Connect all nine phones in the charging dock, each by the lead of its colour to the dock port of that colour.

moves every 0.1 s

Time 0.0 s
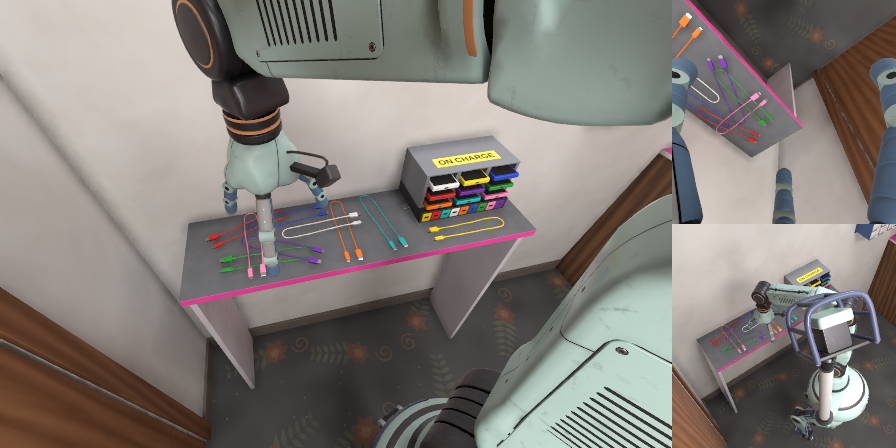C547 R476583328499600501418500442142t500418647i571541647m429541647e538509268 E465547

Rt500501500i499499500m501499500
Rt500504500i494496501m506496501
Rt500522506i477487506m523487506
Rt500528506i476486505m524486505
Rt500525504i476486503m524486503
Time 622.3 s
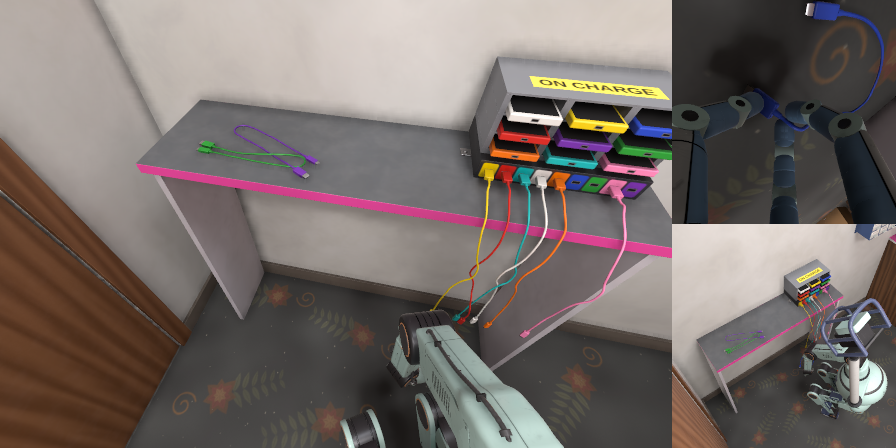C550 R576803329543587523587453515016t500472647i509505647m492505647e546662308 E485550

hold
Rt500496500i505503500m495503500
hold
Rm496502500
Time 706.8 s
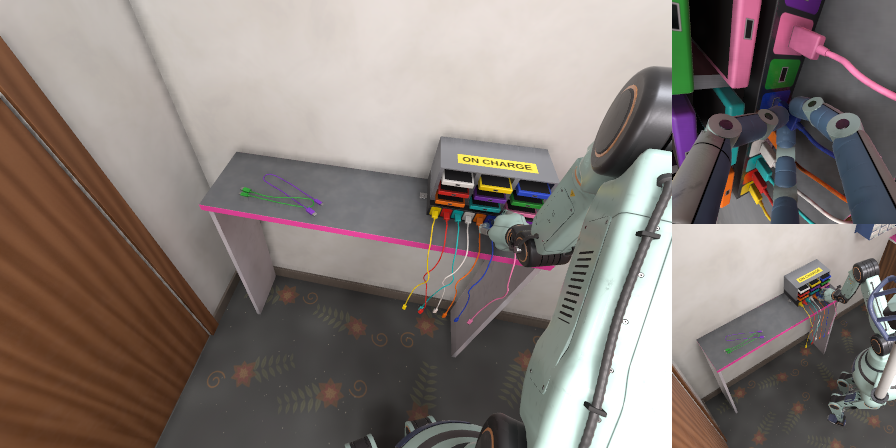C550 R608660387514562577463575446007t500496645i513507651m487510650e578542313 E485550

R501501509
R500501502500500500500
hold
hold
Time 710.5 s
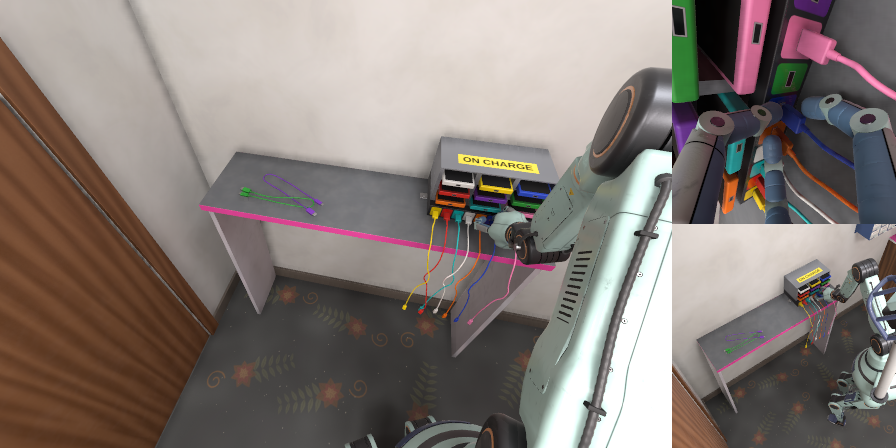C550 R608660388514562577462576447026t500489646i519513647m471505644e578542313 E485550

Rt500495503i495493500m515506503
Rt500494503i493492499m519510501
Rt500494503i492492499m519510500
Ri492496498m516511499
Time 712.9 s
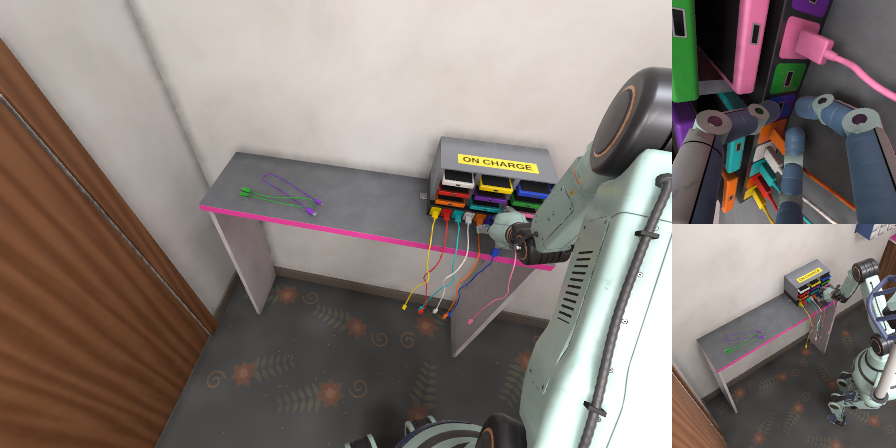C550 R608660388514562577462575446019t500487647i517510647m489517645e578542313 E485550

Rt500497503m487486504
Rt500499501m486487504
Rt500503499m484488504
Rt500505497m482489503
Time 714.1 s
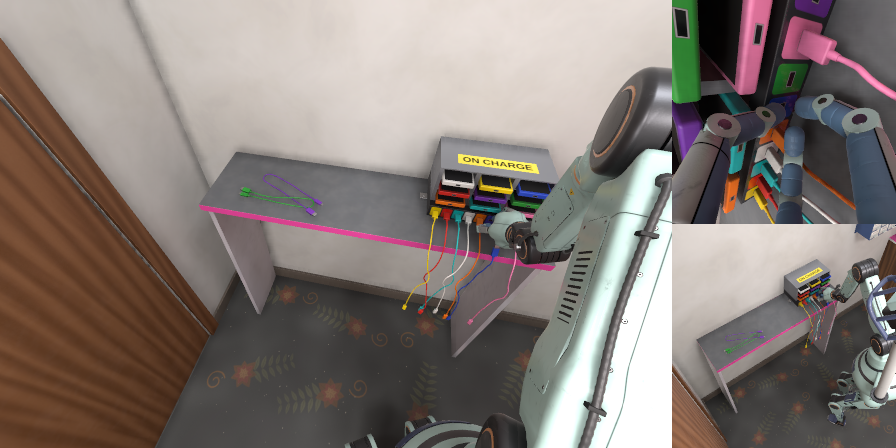C550 R608660388514562577462576447015t500492647i517510647m493518642e578542313 E485550

Rm495496505
Rm491492503
Rm491492502
Rm485487501
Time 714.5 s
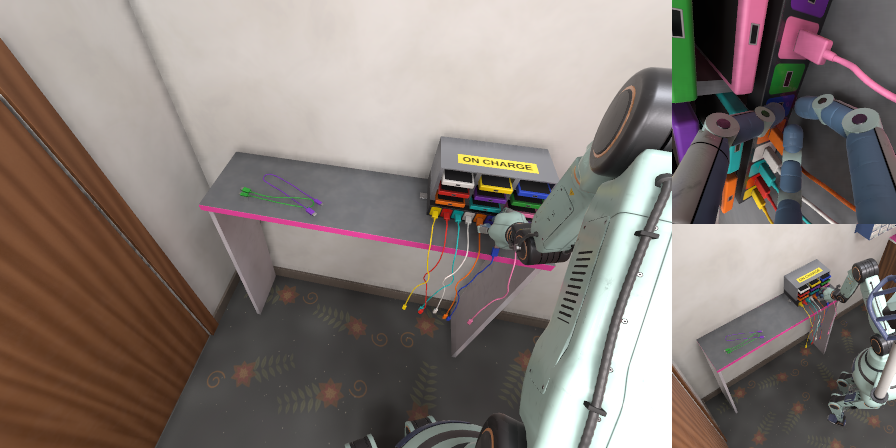C550 R608660388514562577462575446014t500492647i517510647m490515646e578542313 E485550

Rm483489501
Rm480490501
Rm477492502
Rm484498503
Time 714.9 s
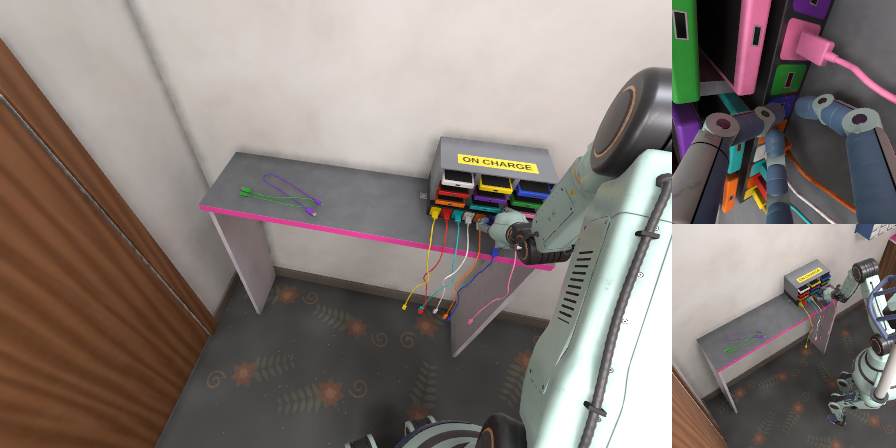C550 R608660388514562577462576446020t500492647i517510647m473502646e578542313 E485550

Rm503506502
Rm515509500
Rm520509498
hold
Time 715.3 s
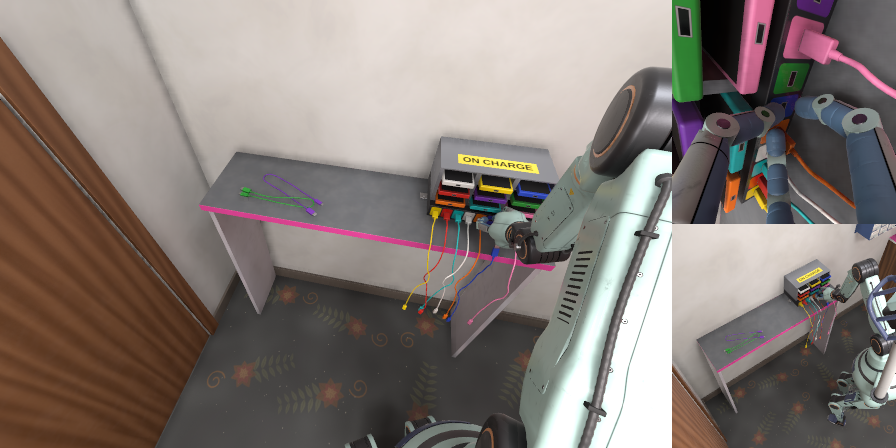C550 R608660388514562577462576447016t500492647i517510647m480505646e578542313 E485550

hold
hold
R500500499
R500499495
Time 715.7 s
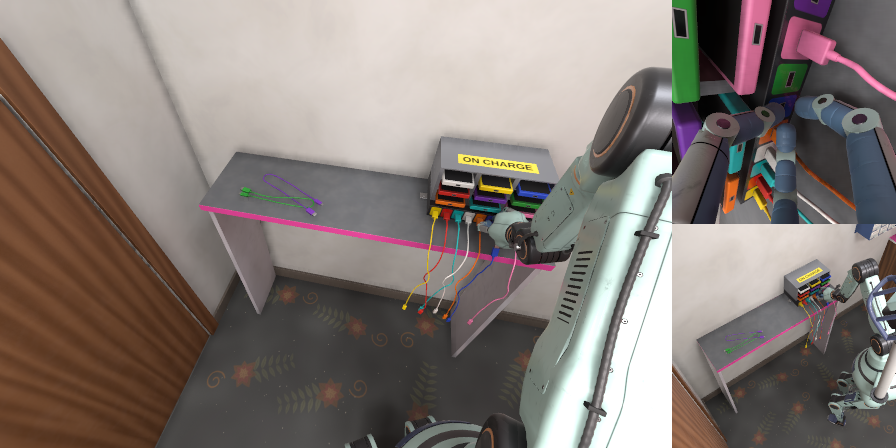C550 R608660388514562577462576447012t500492647i517510647m489509645e578542313 E485550

R500496490
R498487482
R495479476
R494475478
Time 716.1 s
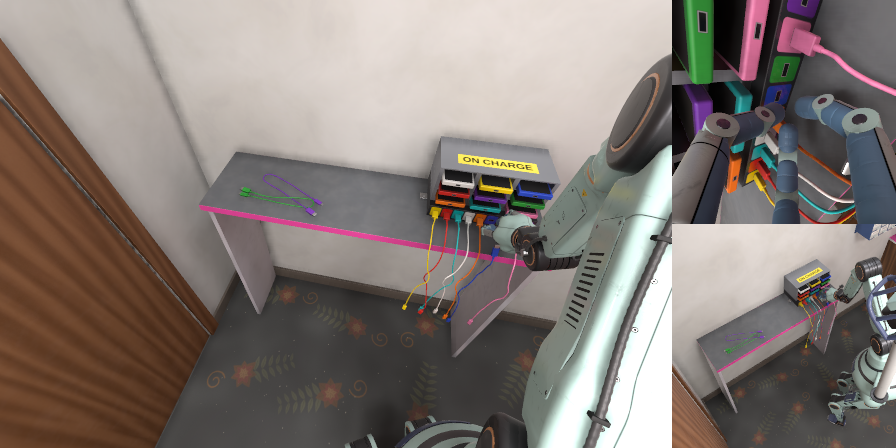C550 R607655380515562577462576447013t500492647i517510647m489511645e576536308 E485550

R495474483
R495475487
R495477488
R498486492
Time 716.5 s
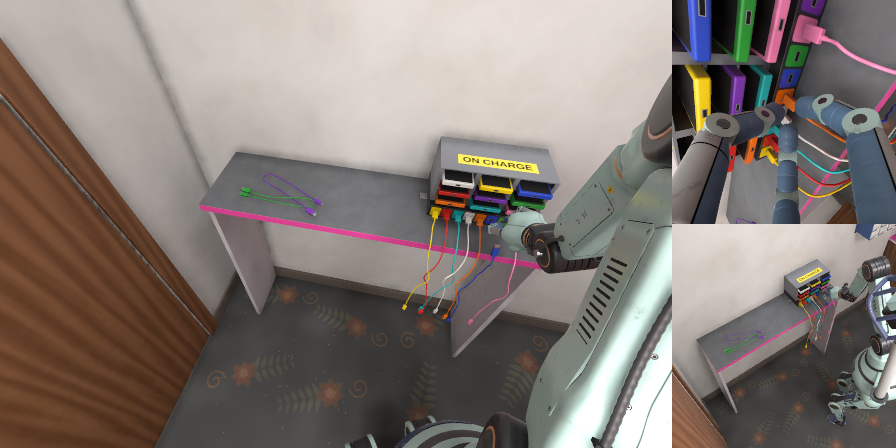C550 R605644374515562577462576447013t500492647i517510647m489511645e572527298 E485550

R500495497
hold
hold
hold
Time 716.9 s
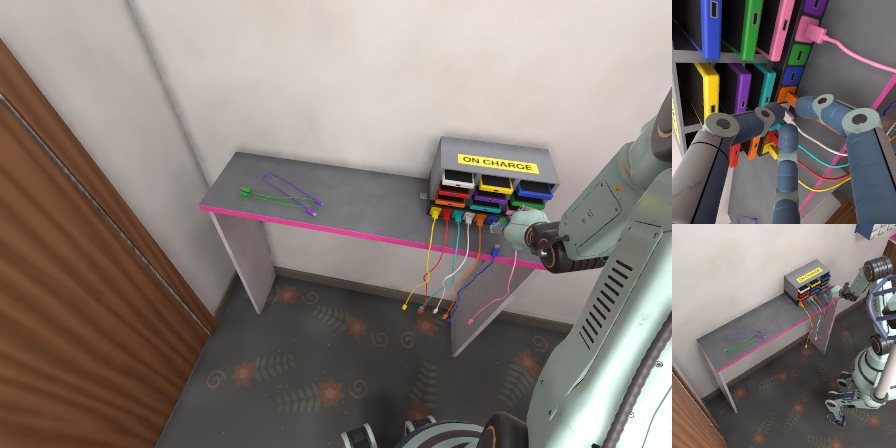C550 R605643373515562577462576447013t500492647i517510647m489511645e571526297 E485550

B501502498
B503506495
B506510491
B509514488
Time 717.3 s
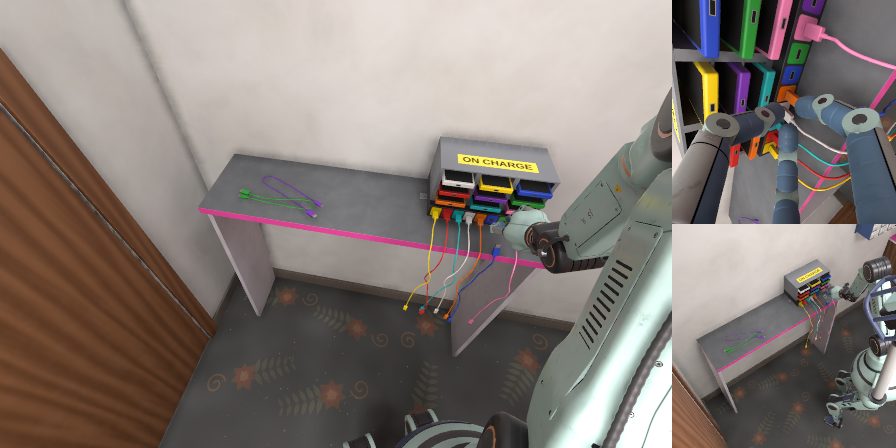C550 R605643373514562577462576447013t500492647i517510647m489511645e571526297 E485550

B511517485
B513520482
B515524479
B518527476
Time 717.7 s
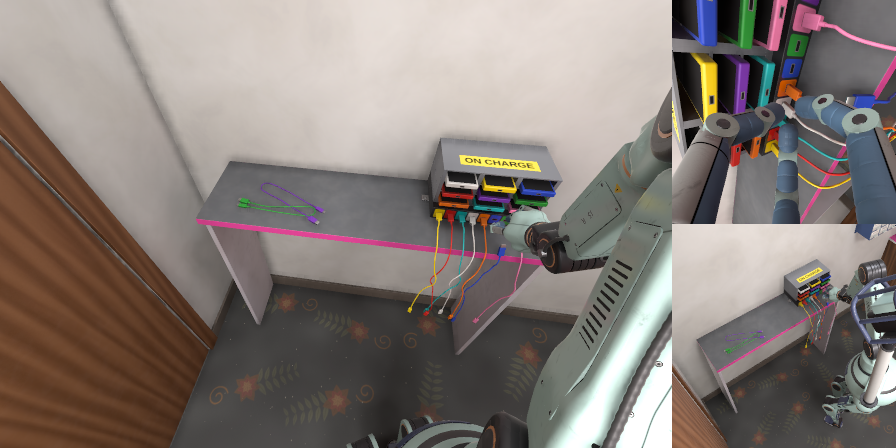C550 R605643373514562577462576447013t500492647i517510647m489511645e572526297 E485550

B519529474
B521532472
B522533470
B523535468
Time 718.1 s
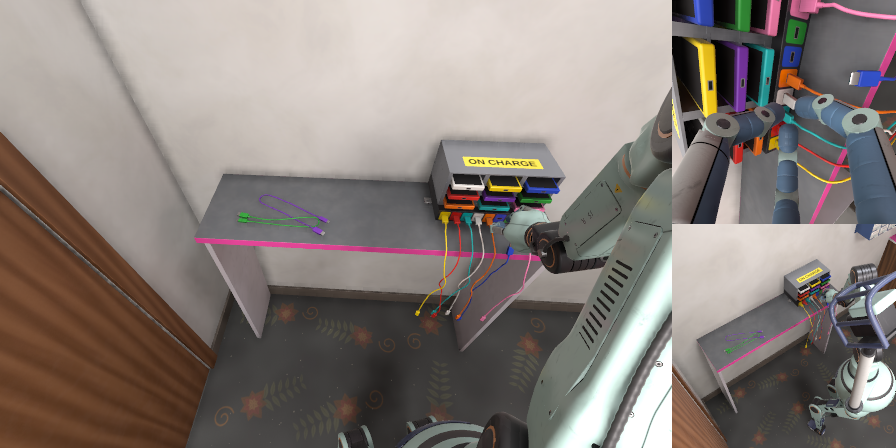C550 R605643373514562577462576447013t500492647i517510647m489511645e573526297 E485550

B524536468
B524537467
B525537466
B525537466
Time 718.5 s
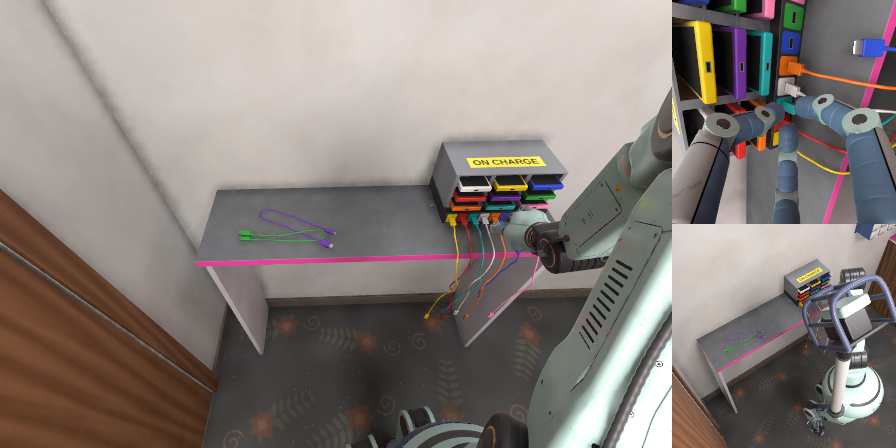C550 R605643373514562577462576447013t500492647i517510647m489511645e573526297 E485550

B524537467
B524536467
R500500500 B523535468
B521533471
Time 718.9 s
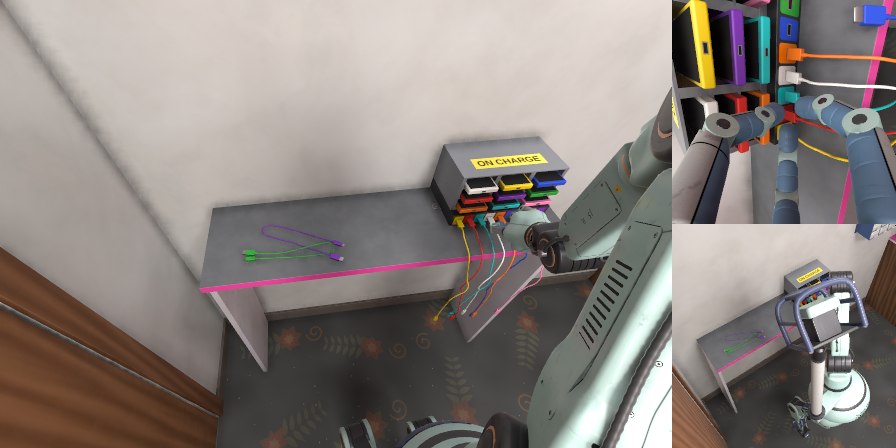C550 R605643373514562577462576447013t500492647i517510647m489511645e573526297 E485550

B520531473
B519528475
B517526477
B515523479
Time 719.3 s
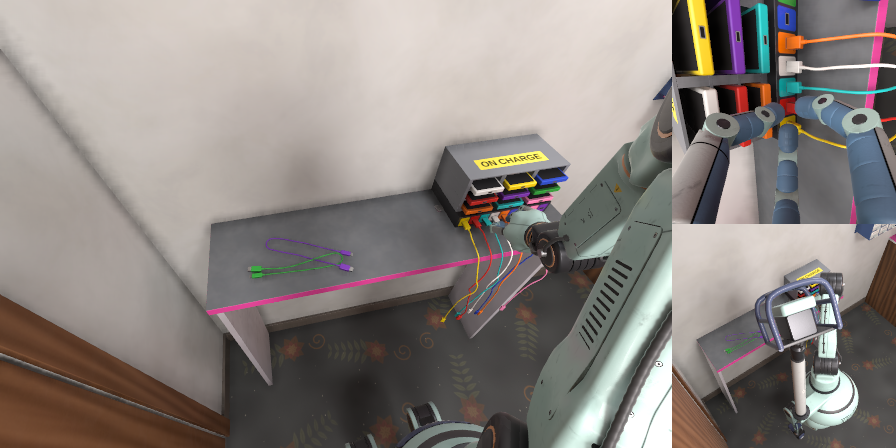C550 R605643373514562577462576446013t500492647i517510647m489511645e572526297 E485550

B512519482
B510516486
B508513489
B505509492
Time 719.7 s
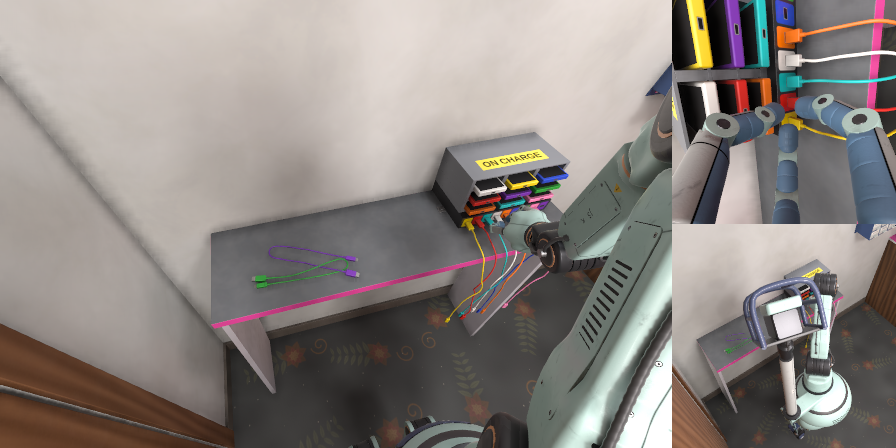C550 R605643373515562577462576446013t500492647i517510647m489511645e572526297 E485550

B503505496
hold
hold
hold
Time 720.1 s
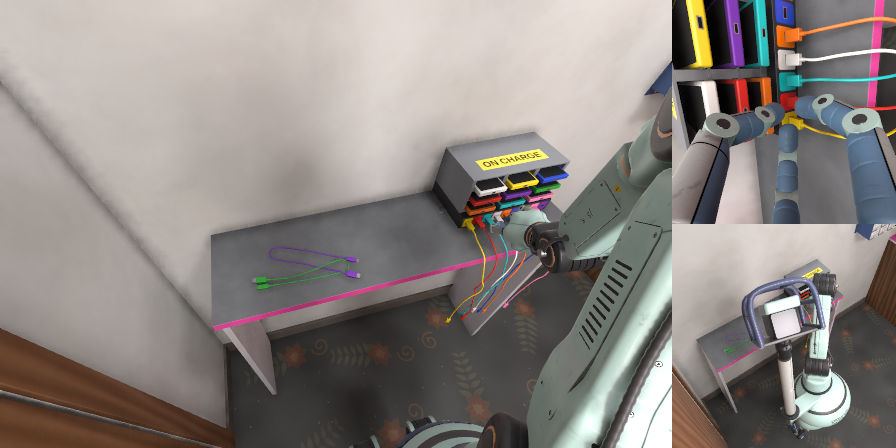C550 R605643373514562577462576447013t500492647i517510647m489511645e571526297 E485550

hold
Rt500492500i496498500m502500501
Rt500485499m499498501
Rt500484500m498497501
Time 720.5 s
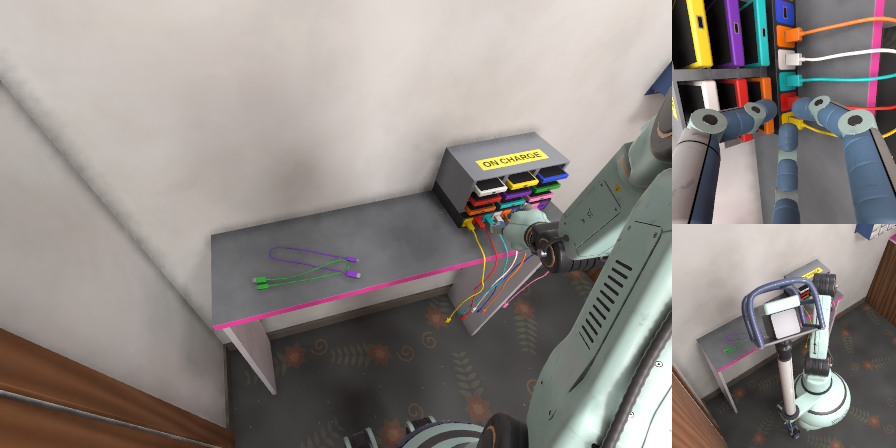C550 R605643373514562577462576447017t500481646i514508647m489510646e571526297 E485550

Rt500484500
Rm498498500
Rt500494500
hold
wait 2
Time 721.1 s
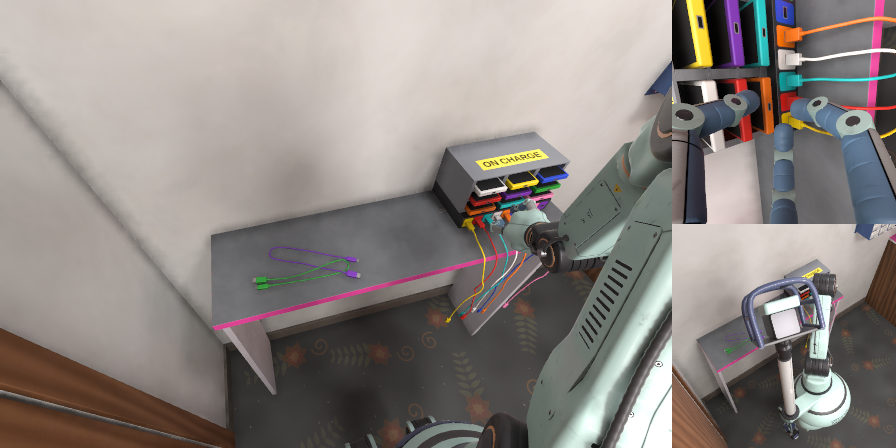C550 R605643373514562577462576447025t500468647i513507647m487507646e571526297 E485550

R510502501501498504500
R520503503501495509500
R524505503499491512500
R524507503497489513500
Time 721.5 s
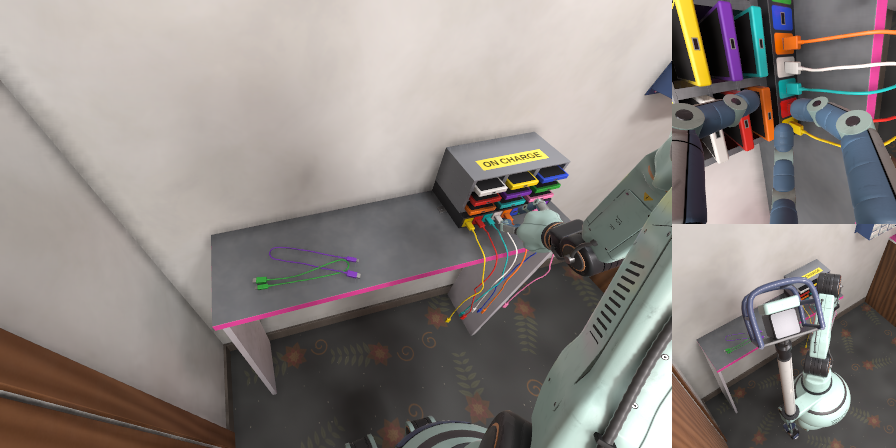C550 R611644374502563578458571443025t500468647i513508647m487507646e579529298 E485550

R522507502494487512500
R521506502491485509500
R520506502487484505500
R520506503483484502500
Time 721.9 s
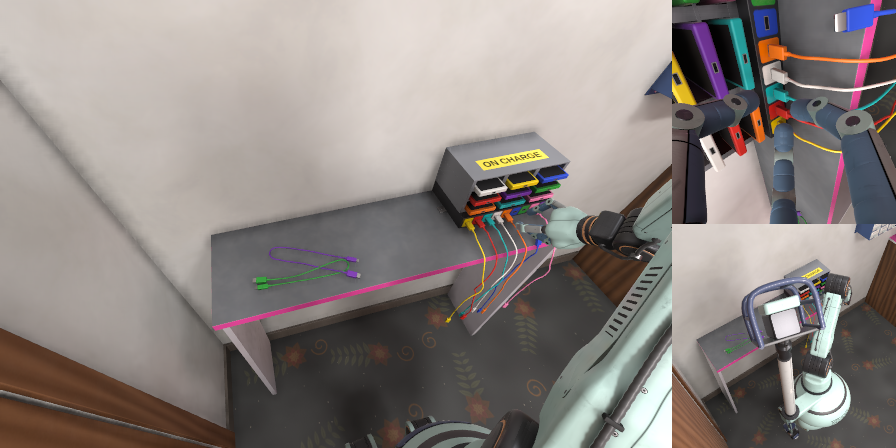C550 R620647375477571566464557426025t500468647i513508647m487507646e591536299 E485550

R519506504480484497500
R519506503477485492500
R518506503476488488500
R518506504476491484500
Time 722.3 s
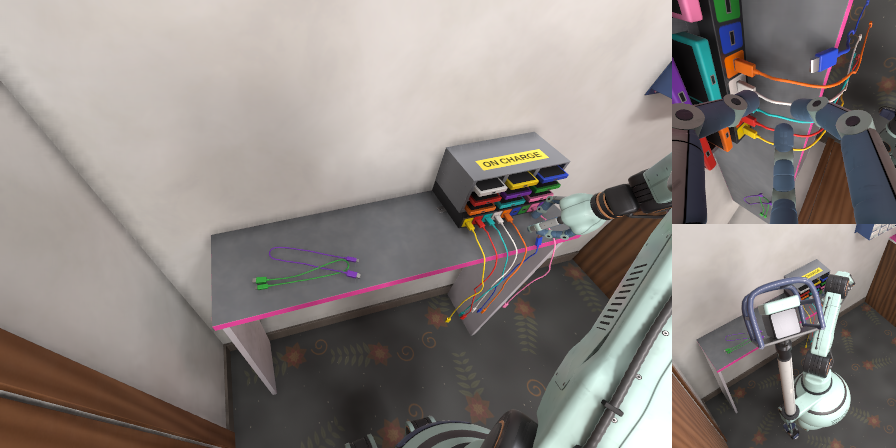C550 R628650375474591534486531406025t500468647i513508647m487507646e594544305 E485550

R518509504476493481500
R516512504477496481500
R510517503484498486500
R504519502492498492500
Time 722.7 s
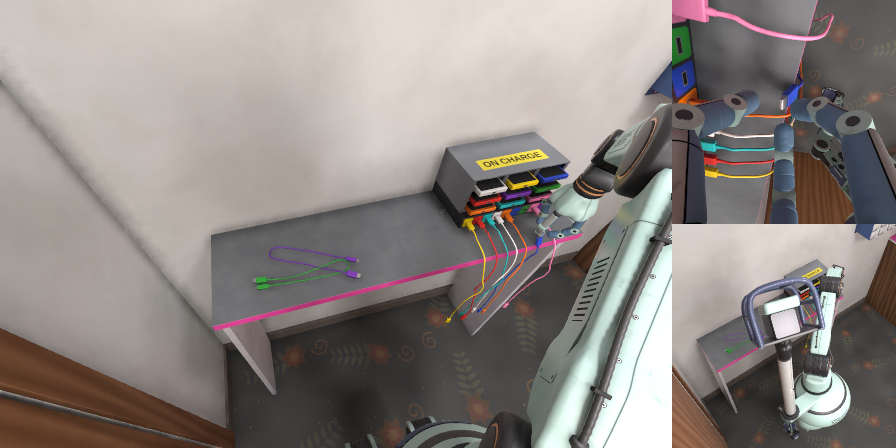C550 R636656376497600503496503400025t500468647i513508647m487507646e591552314 E485550

R500513500497499496500
hold
hold
hold
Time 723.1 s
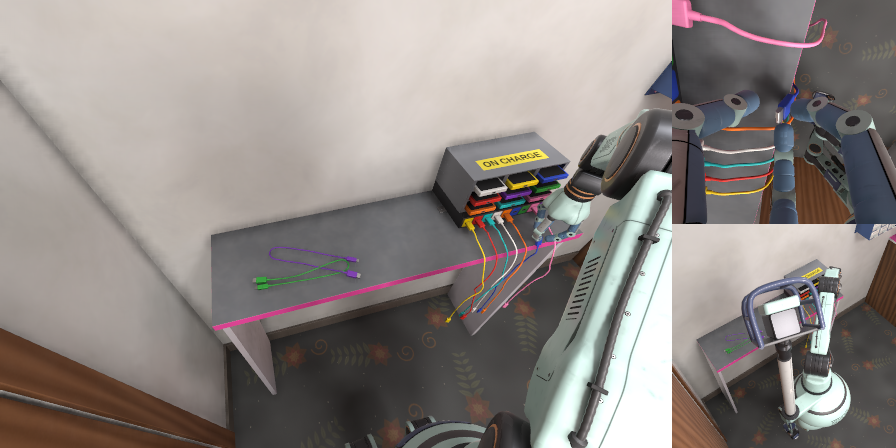C550 R636659376500600500497500400025t500468647i513508647m487507646e591554316 E485550

R500496500
R500492500
R500490500
R501491499500499500500
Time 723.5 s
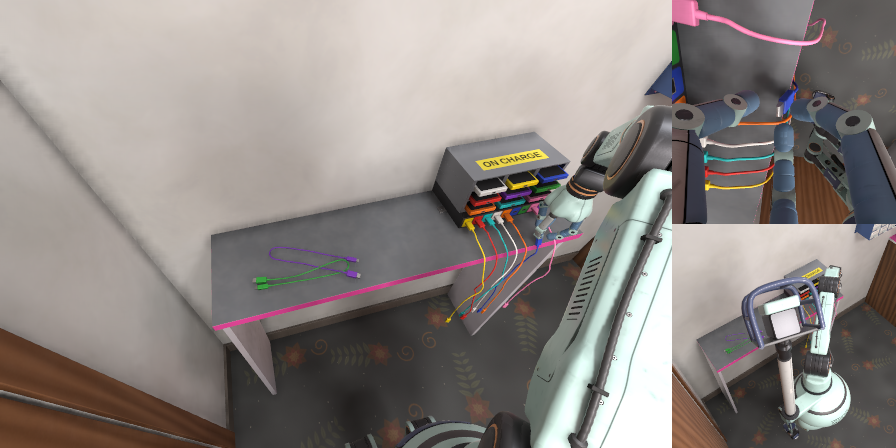C550 R636656376500600500497500400025t500468647i513508647m487507646e590553315 E485550

R502495496500493500500
R503498492500488501500
R504500490500485501500
R504500489500484500500
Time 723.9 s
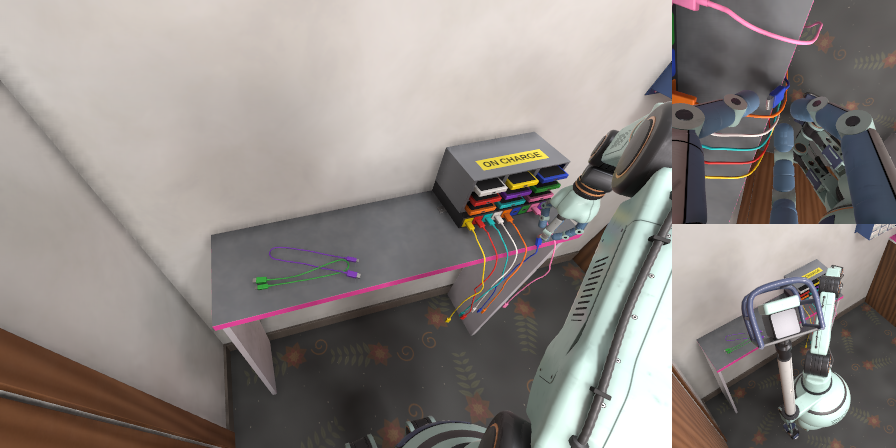C550 R637655373500600500513500401025t500468647i513508647m487507646e591551313 E485550

R505501489500485500500
R505501489500485500500
R506501490500485500500
R505501490500486500500
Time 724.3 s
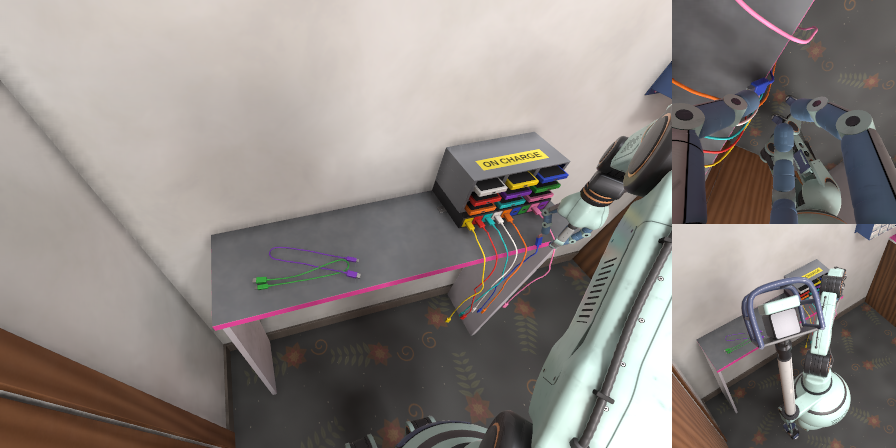C550 R640655368500600500535500406025t500468647i513508647m487507646e591549311 E485550

R503505493500491500500
R501507498
R500507500
R500506501
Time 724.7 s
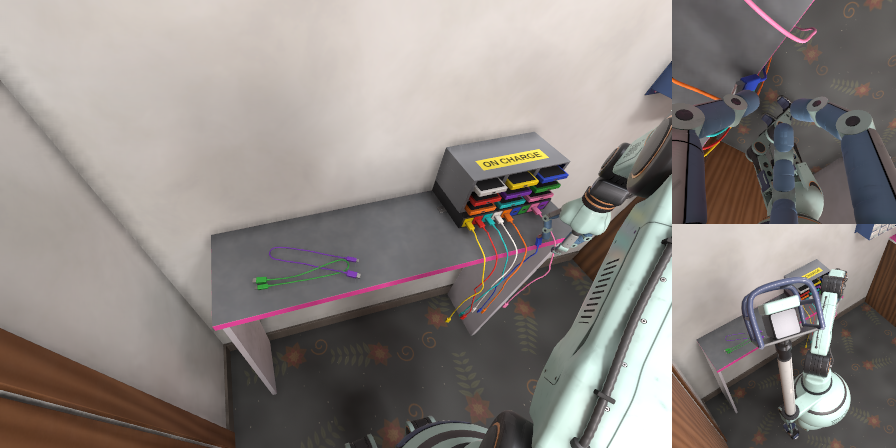C550 R641657367500600500543500410025t500468647i513508647m487507646e592549311 E485550

hold
R500501500
hold
hold
R500501502
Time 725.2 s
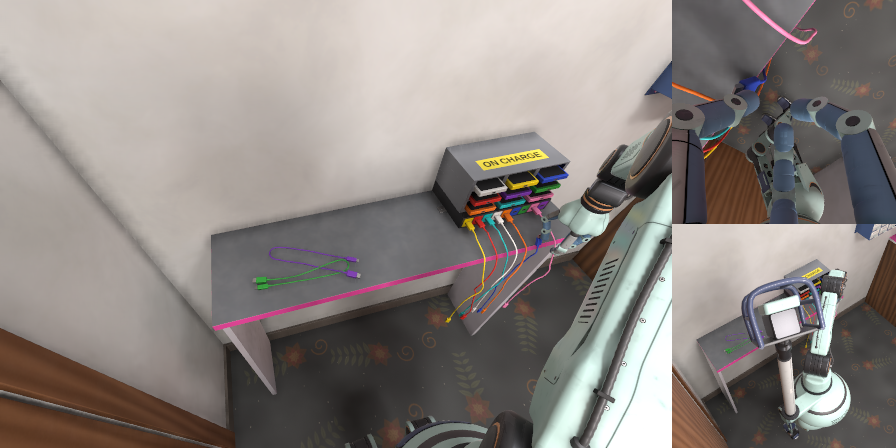C550 R641658367500600500542500409025t500468647i513508647m487507646e592550312 E485550

R499502503
R498501504
R498500504
R498500504
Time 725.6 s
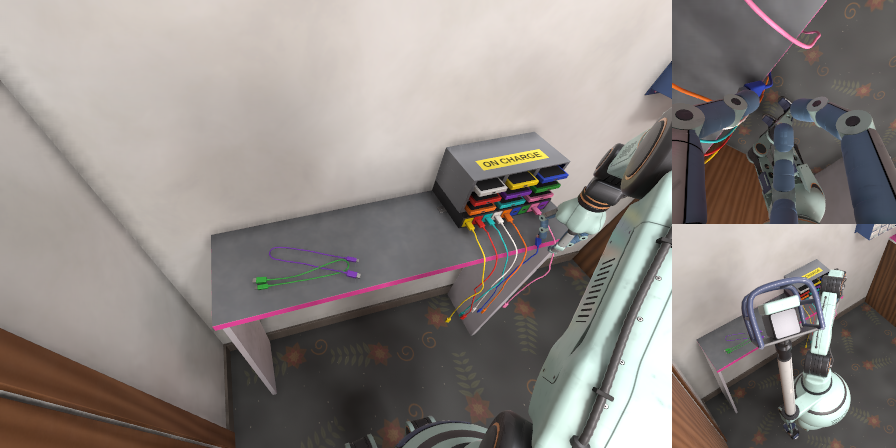C550 R640659369500600500542500409025t500468647i513508647m487507646e592551312 E485550

R498501505
R497501505
R497501505
R498501505
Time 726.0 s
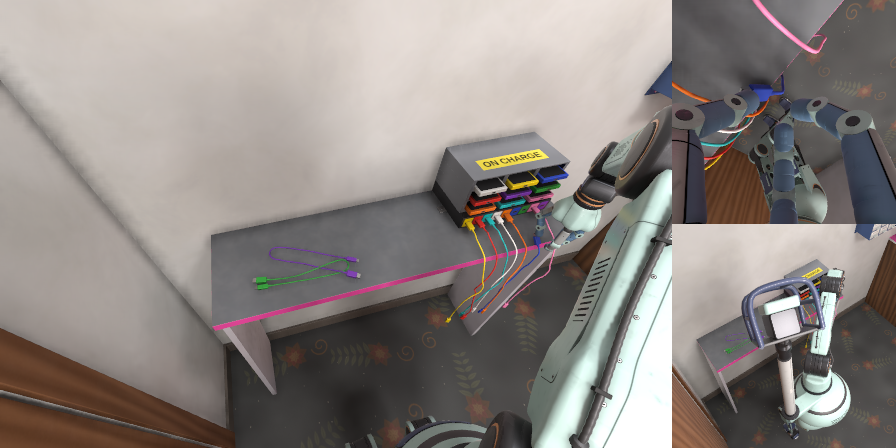C550 R639659371500600500542500409025t500468647i513508647m487507646e592552313 E485550

R498502505
R498503505
R498504505
hold
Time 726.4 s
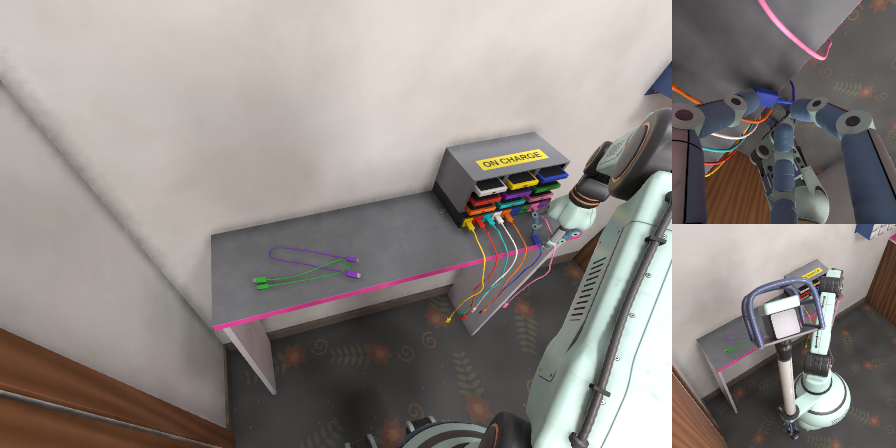C550 R638661373500600500542500409025t500468647i513508647m487507646e592553315 E485550

hold
hold
hold
hold
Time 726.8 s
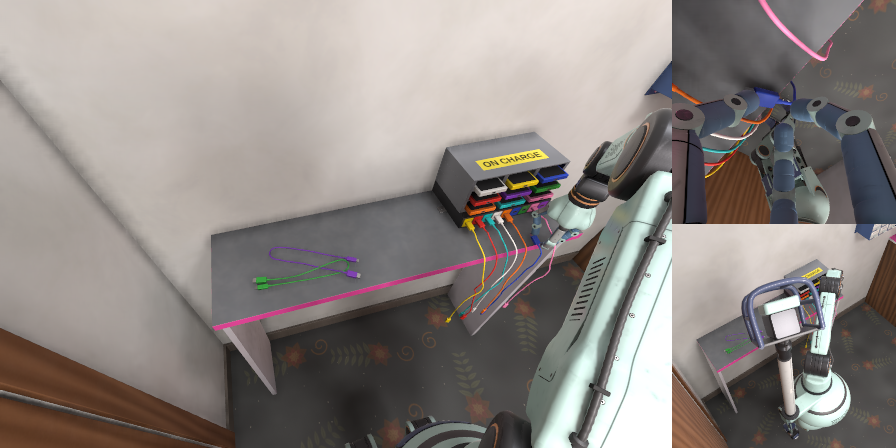C550 R638660373500600500542500409025t500468647i513508647m487507646e592553315 E485550

hold
hold
hold
hold
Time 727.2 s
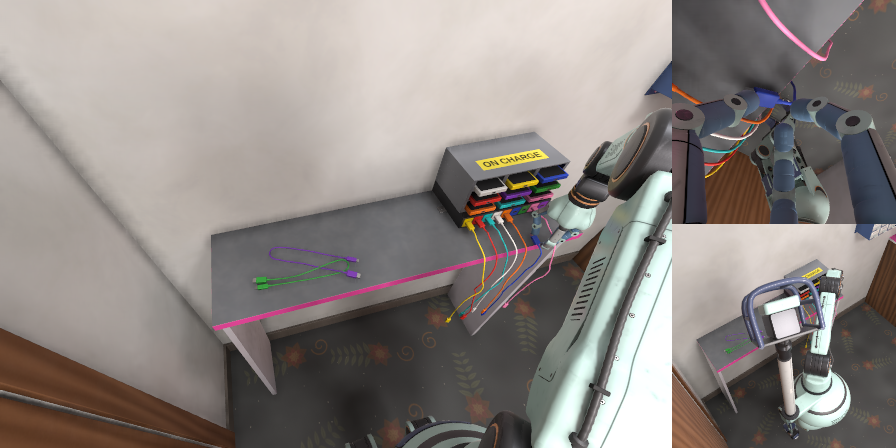C550 R638660373500600500542500409025t500468647i513508647m487507646e592553315 E485550

hold
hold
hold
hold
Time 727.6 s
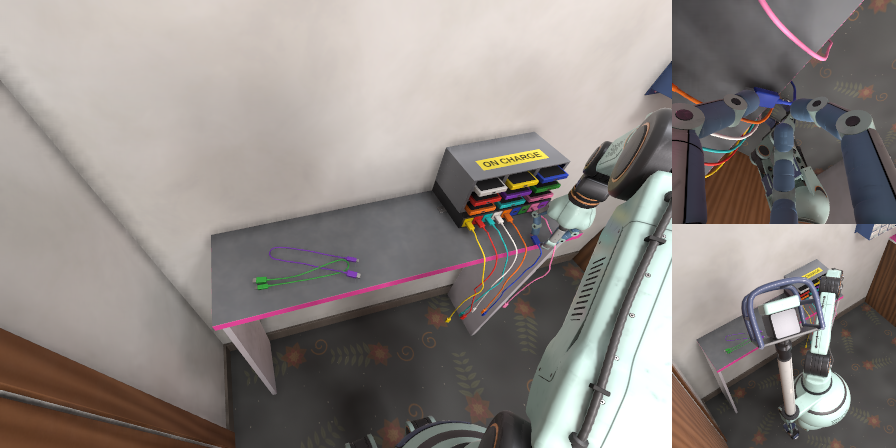C550 R638660373500600500542500409025t500468647i513508647m487507646e592553315 E485550

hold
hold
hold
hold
